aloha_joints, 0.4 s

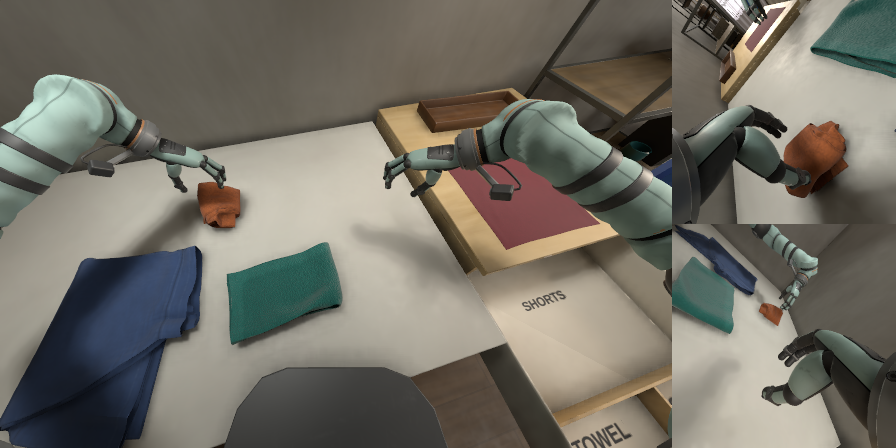R joints 59 66 -33 111 120 -67 -10, 516 -134 891, 7 25 -97, 25 93 25, 42, tips 12 12 104, 18 67 105, 3 67 105. L joints 58 71 -29 92 128 -94 -16, 553 298 856, -3 10 -99, -30 95 10, 62, tips 13 -2 104, 17 -77 106, 3 -77 105. Torso joints 140. Base. Head 0 42. Camera 214 0 1232, 54 0 -84, 0 -100 0
[1.019, 1.233, -0.514, 1.602, 2.243, -1.647, -0.276, 0.77, 0.013, -0.002, 0.104, 0.017, -0.077, 0.106, 0.003, -0.077, 0.105, 1.033, 1.145, -0.567, 1.934, 2.094, -1.167, -0.170, 0.53, 0.012, 0.012, 0.104, 0.018, 0.067, 0.105, 0.003, 0.067, 0.105, 0.140, 0.000, 0.000, 0.000, -0.001, 0.732]

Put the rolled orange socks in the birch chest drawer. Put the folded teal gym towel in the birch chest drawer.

[1.057, 1.193, -0.556, 1.584, 2.204, -1.664, -0.251, 0.77, 0.013, -0.002, 0.105, 0.017, -0.077, 0.106, 0.003, -0.078, 0.105, 1.071, 1.094, -0.621, 2.017, 2.067, -1.182, -0.131, 0.54, 0.012, 0.011, 0.104, 0.018, 0.068, 0.105, 0.003, 0.068, 0.105, 0.140, 0.000, 0.000, 0.000, -0.001, 0.732]
